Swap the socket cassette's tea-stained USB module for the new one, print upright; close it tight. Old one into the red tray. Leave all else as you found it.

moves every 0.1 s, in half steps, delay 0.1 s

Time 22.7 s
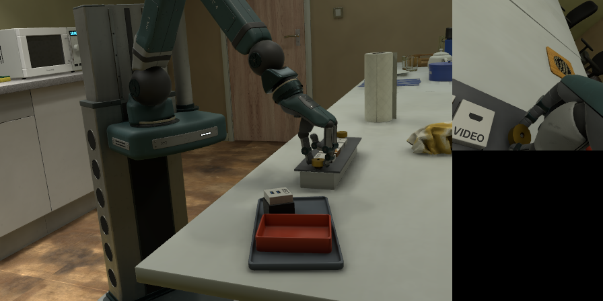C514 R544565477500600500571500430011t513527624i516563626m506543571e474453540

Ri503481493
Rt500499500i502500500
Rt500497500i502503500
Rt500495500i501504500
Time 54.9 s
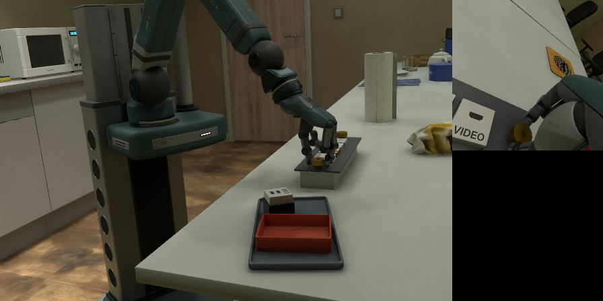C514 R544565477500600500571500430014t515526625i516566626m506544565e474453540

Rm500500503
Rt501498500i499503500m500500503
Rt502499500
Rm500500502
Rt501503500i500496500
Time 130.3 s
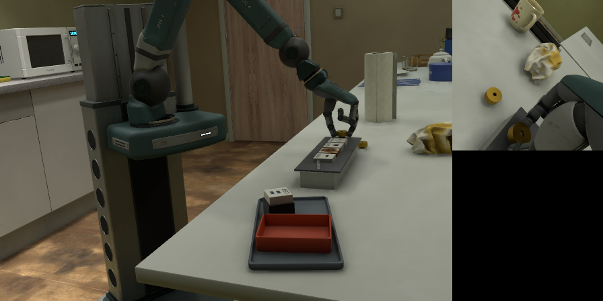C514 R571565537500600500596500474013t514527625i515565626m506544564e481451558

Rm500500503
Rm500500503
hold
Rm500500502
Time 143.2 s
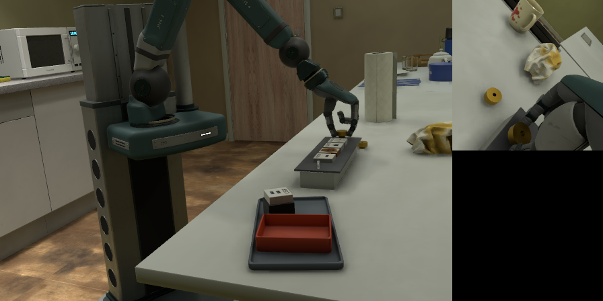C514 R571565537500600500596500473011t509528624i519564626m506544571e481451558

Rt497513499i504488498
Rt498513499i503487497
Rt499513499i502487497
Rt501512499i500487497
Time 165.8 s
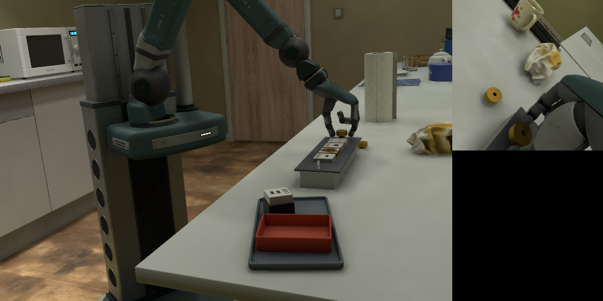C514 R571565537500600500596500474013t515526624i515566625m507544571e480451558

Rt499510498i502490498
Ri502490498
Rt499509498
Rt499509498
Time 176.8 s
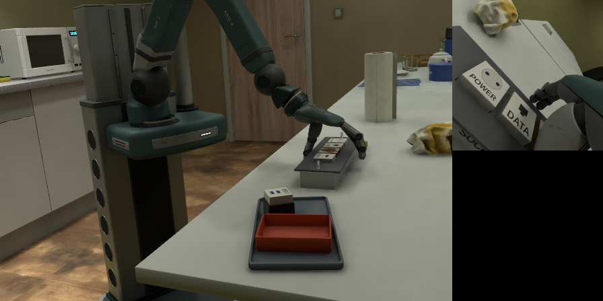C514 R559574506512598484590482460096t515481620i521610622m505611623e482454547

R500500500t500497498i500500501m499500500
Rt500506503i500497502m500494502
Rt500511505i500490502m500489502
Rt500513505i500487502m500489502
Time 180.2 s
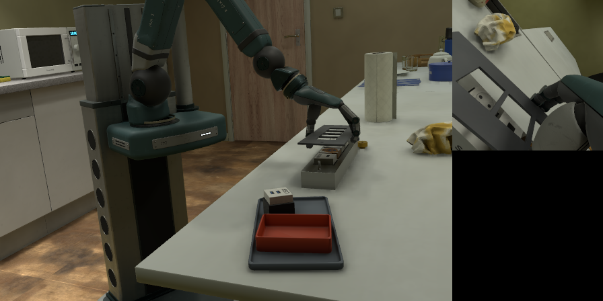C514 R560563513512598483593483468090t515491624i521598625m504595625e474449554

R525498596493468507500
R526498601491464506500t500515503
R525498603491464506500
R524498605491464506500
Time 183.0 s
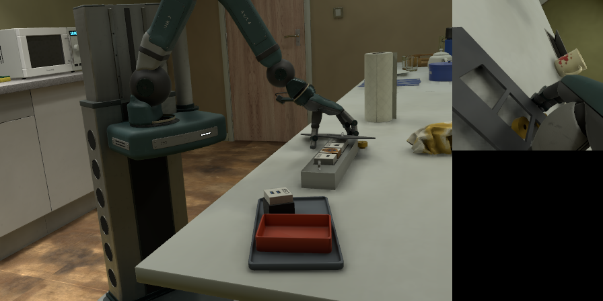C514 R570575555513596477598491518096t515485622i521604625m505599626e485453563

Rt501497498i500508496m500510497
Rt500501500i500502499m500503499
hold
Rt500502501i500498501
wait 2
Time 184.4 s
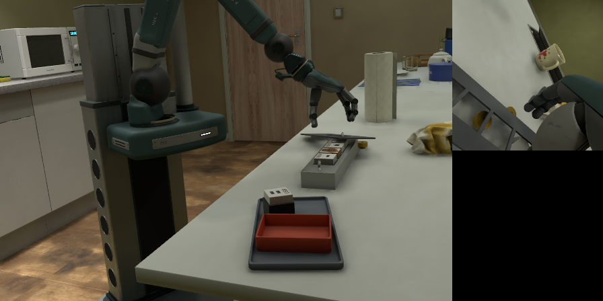C514 R567558543508597479600493505079t515497625i521592626m505589625e471447562

R476494395507532504500t500511500i500496500m500496500
R473496393508532505500t500511500i500495500
R471496392508534505500t500502500i500499500
R474496391507532504500t500507501i500492500m500496500
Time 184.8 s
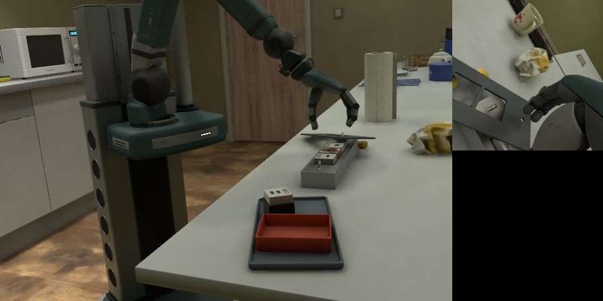C514 R561557521500599484598497479066t515505625i521586625m505585625e470448558

R475498394508530503500t500502500i500498500m500499500
R475498401506528502500t500512500i500494500m500497500
R478498422506522502500t500500499i500503500m500502500
R483498444503516502500
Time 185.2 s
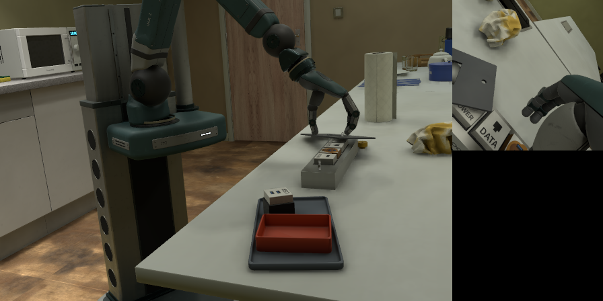C514 R557556505496599489593499463055t515513625i521582626m505583625e471449553

R491498469
hold
R498500496
hold
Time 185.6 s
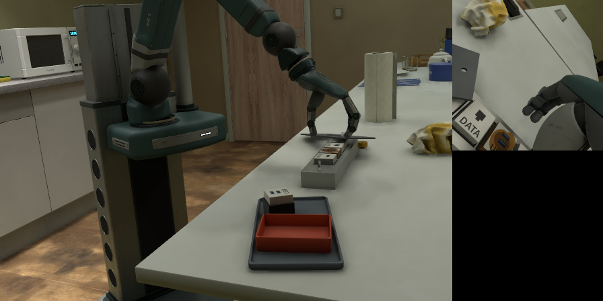C514 R556556501495599490592500460062t515508624i521585626m505585625e471449552

hold
hold
R500514500
R499530497
R499540497500502500500
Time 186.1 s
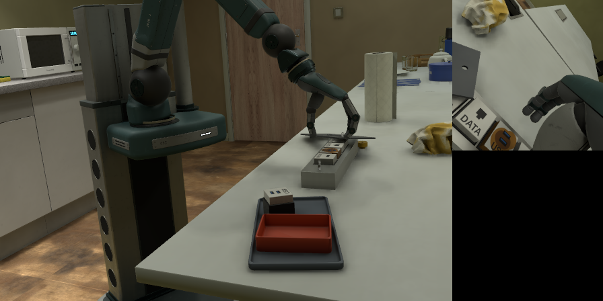C514 R556559501495599490592500460062t515508624i521585626m505585625e473450551

R498538499
R500532500
R500528500
R500518500500500500500
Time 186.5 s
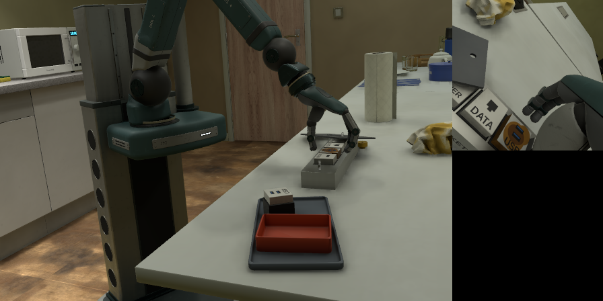C514 R556566501495599490591500460062t515508624i521585626m505585625e477452548

hold
hold
Rt500506500i500495500m500495500
hold
hold
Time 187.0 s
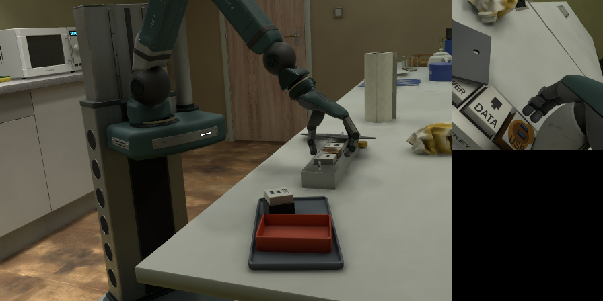C514 R556567501495599490591500460058t515510624i521583626m505583625e477452548

Rt500505500i500495500m500495500
Rt500504500i500495500m499495500
Rt500504500i500495500m499495500
Rt500504500i501500500m500495500
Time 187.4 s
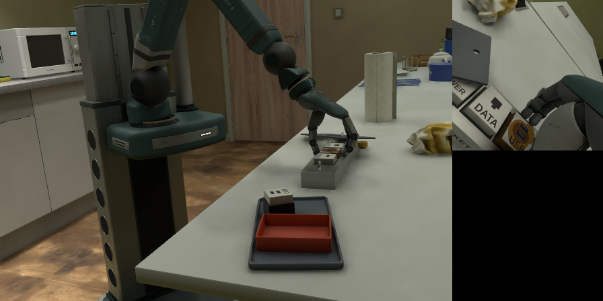C514 R556567501495599490591500460046t515516624i521578626m504577625e477452548

Rt500504500i500501500m500495500
Rm500495500
Rt500499500m500495500
Rt500503500i500497500m500499500
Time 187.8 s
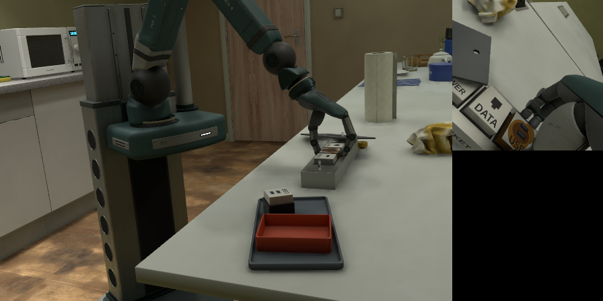C514 R556567501495599490591500460042t515518624i521578626m504572626e477452548

R500500500t501514498i500490499m500496499
Rt502524494i500484497m500494497
Rt502526493i500485497m500492497
R501498498t502527493i499486497m501488497
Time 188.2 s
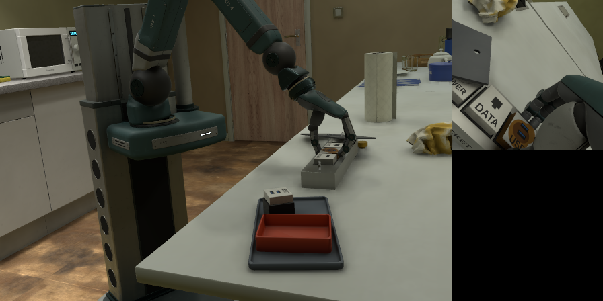C514 R556567501495599490591500460036t515521624i521572625m504572625e477452548

R501486498t502526493
R503474499
R501464498i500486496
R500456500
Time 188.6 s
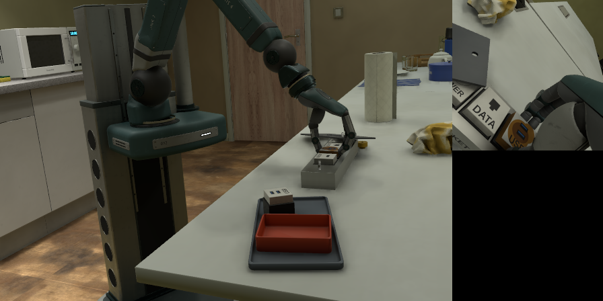C514 R556564501495599490592500460035t516521624i521571625m504572626e475451549

R500448500
R500444500
R500446500
R499460502
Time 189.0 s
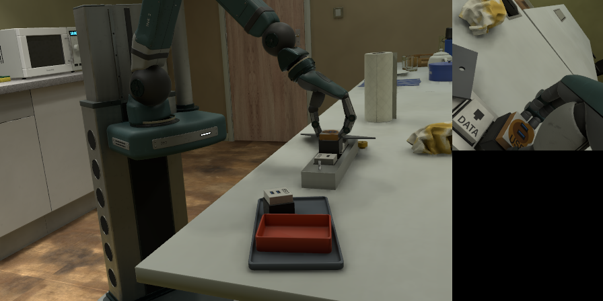C514 R556553501496599490591500460035t516521624i521571625m505571626e470448552

R500482500
hold
hold
hold
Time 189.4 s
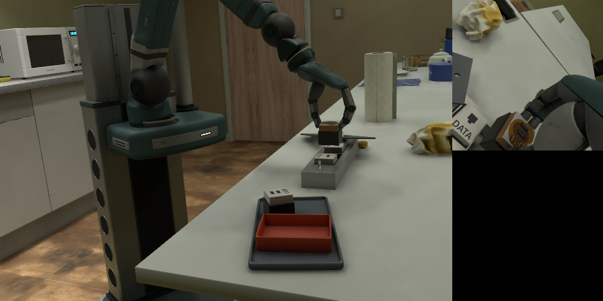C514 R556551501495599490591500460035t516521624i521571625m505571626e469448553

R494500484500504500500
R486500465500508500500
R478500441500512500500
R470500420499516502500
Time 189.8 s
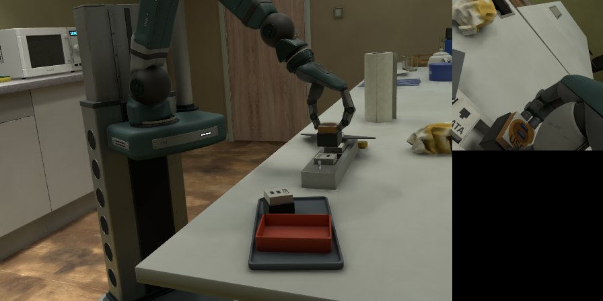C514 R553551495495599490589500455035t516521624i521571625m505571626e469448551

R464500404499520502500
R461500397499520502500
R459500396497520501500
R460500394497520501500
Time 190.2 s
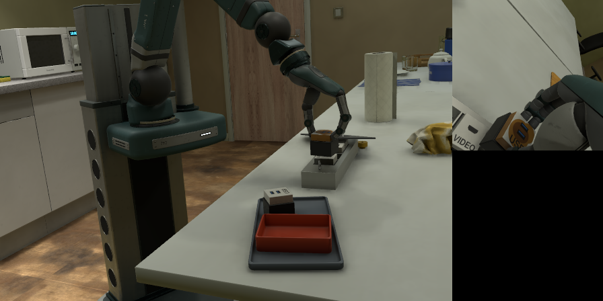C514 R546551475493599491582501443035t516521624i521571625m505571626e471450544

R459500393497520501500
R459500393497518501500
R457498395497518501500
R457498395499518502500
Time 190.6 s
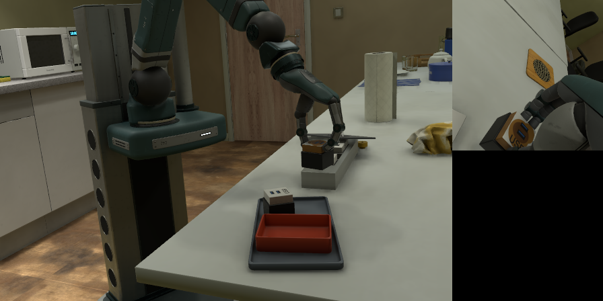C514 R538551452491599491573501432035t516521624i521571625m505571626e472454535

R457500395499516502500
R459500396497514501500
R459500396497514501500
R459498396497514501500
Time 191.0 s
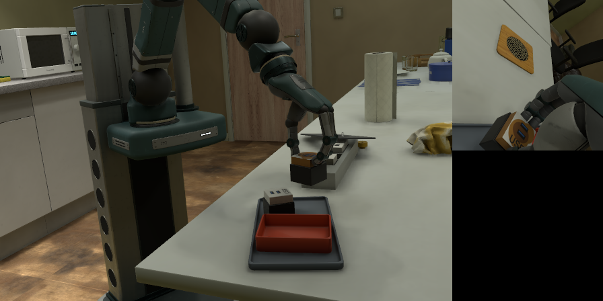C514 R531551433489599492566501425035t516521624i521571625m505571626e473460525

R460500402499514502500
R466500412499512502500
R472500432497508501500i499487497m500488495
R479500454497506501500
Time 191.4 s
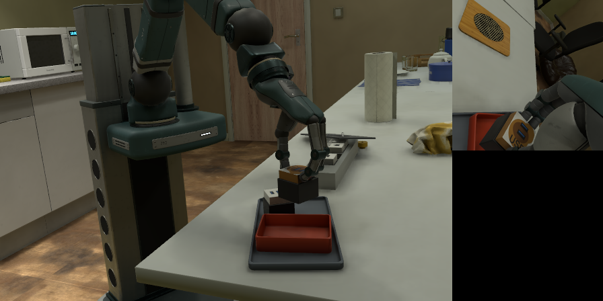C514 R524551416488599493560501420035t516521624i521571625m505571626e473467514

R489498476
hold
hold
hold
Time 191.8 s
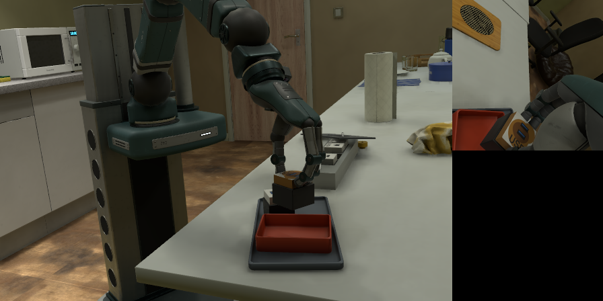C514 R523551413488599492559501420035t516521624i521571625m504571625e473469513

R499512502501502498500
R499526502502506497500
R496544502504506498500
R496552502504506498500
R499550502
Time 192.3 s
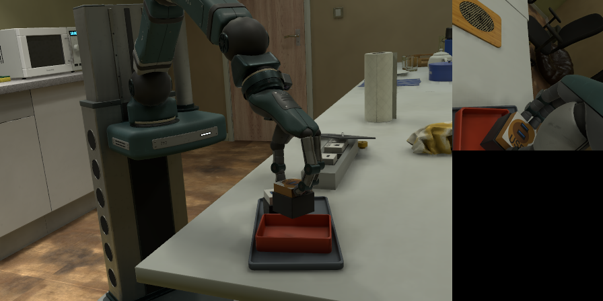C514 R522559413490599495556501417035t516521624i521571625m504571625e473471511

R500540500
R500528500
R500518500
R500510500
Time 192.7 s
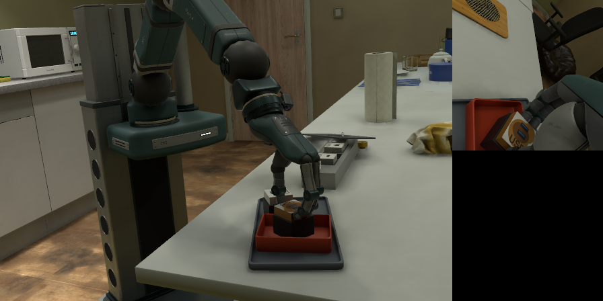C514 R522565413490599495556501417035t516521624i521571625m504571625e474473509

hold
hold
Rt500514497i500493499m500494498
Rt499500500i500499500m500499500
Rt500498500i500502500m500502500
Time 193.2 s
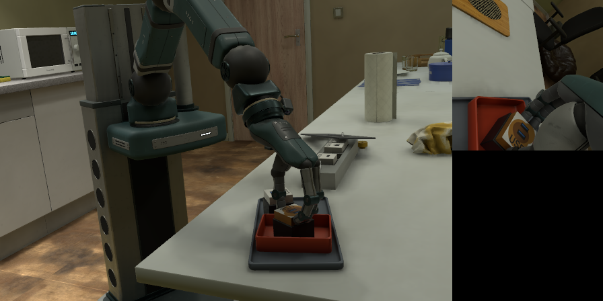C514 R522566413490599495556501417036t516520624i521572625m504572625e474473509

Rt500496500i500504500m500504500
Rt500491500i500511500m500511500
Rt500487500i500514500m500513500
Rt500491500i500509500m500510500
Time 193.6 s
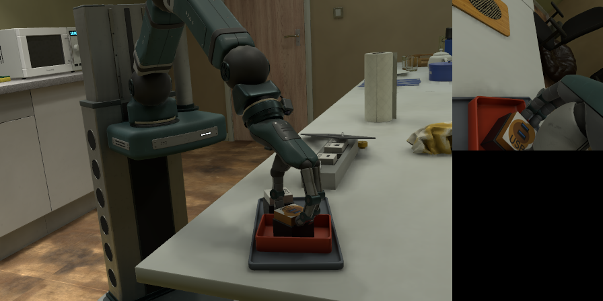C514 R522566413490599495556501417059t515510625i521584625m504583625e474473509

Rt500496500m500504500
hold
hold
R500492500
R500482500
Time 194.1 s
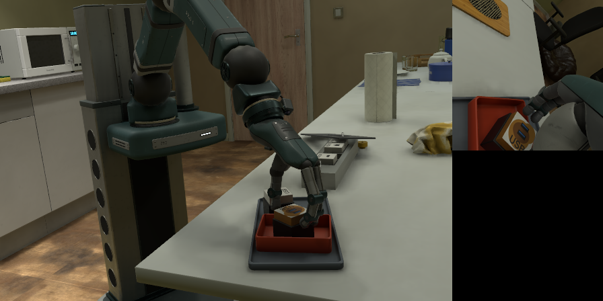C514 R522565413490599495556501417062t515508625i521585625m504585625e474473509

R500466500
R499452502
R499450502
R500458500
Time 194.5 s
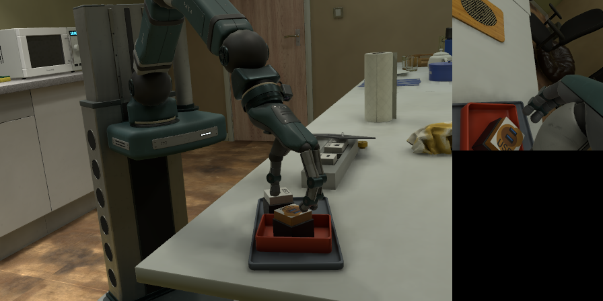C514 R522557413490599495556501417062t515508625i521585625m504585625e473470511

R501476498
R500488500
hold
R500500500
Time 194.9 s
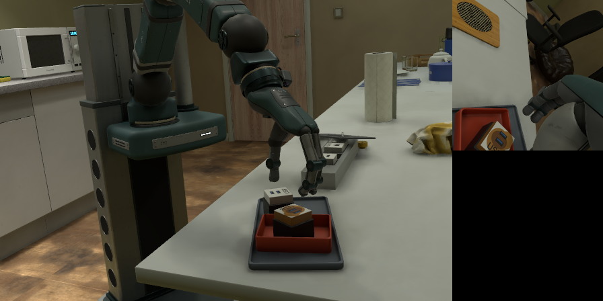C514 R522554413490599495556501417062t515508625i521585625m504585625e473469512

hold
Ri500501500m500499500
Rt500496500i499506501m500488496
Rt500488500i497513500m501470481
Rt500483499i495517499m502464463
Rt500484498i495514498m502472460
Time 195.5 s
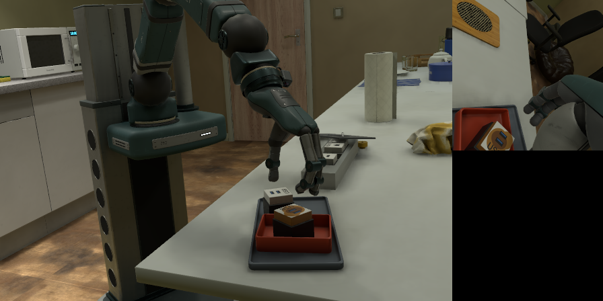C514 R522554413490599495556501417063t515501625i519594626m505564615e473469512

Ri497508498m501487471
hold
Rm500498493
Rm500499495
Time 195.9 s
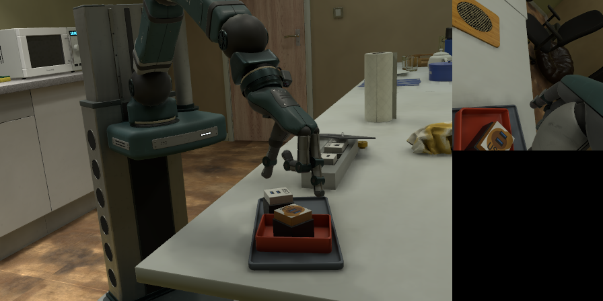C514 R522554413490599495556501417071t515488623i515605624m506544579e473469512

hold
hold
hold
hold
R498500511500506496500t500504501i500498501
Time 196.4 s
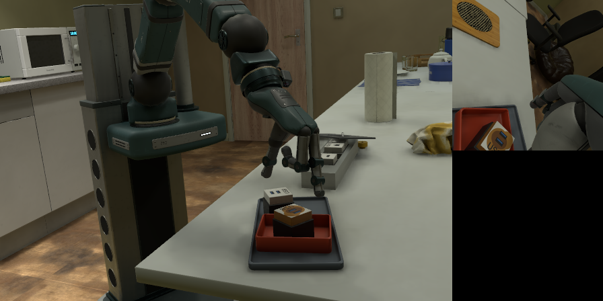C514 R522554413490599495556501417071t515488623i515605624m506543575e473469512

R496502521503512492500t500517501i500488501
R494502536504518486500
R491504549507526481500t500514500i500487500
R485504564509534475500t500511500i500488500
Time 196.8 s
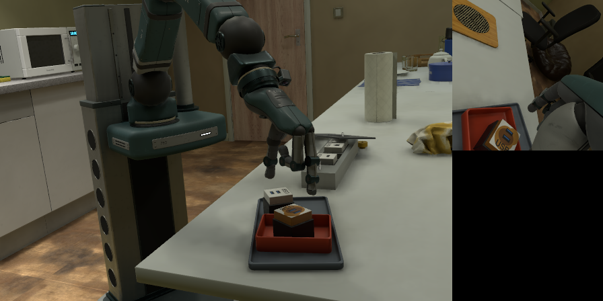C514 R522554418497600498548499412050t515503624i515593625m506543575e471465517

R485504573511536471500i500494500
R485506569510534473500i500494500
R490506557509528478500t500504500
R493504541508520484500t500511499i500490500m500500498
